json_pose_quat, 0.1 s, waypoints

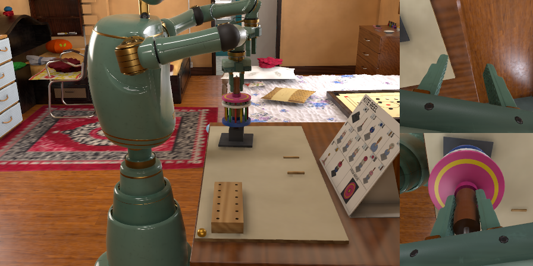R 398 88 245, 0 0 -100, 97 25 0, 28. L 466 389 334, 1 0 -100, 43 91 1, 52. Base. Camera 389 -1715 730, -7 93 -35, 100 7 -3
{"right": {"position": [0.398, 0.088, 0.245], "rotation": [0.000, -0.613, -0.790, -0.002], "gripper": 0.028}, "left": {"position": [0.466, 0.389, 0.334], "rotation": [0.003, 0.218, 0.976, 0.002], "gripper": 0.052}, "base": [0.000, 0.000, 0.000]}

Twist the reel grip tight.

{"right": {"position": [0.398, 0.088, 0.246], "rotation": [0.003, -0.714, -0.700, 0.001], "gripper": 0.000}, "left": {"position": [0.467, 0.389, 0.333], "rotation": [0.000, 0.220, 0.975, 0.001]}}
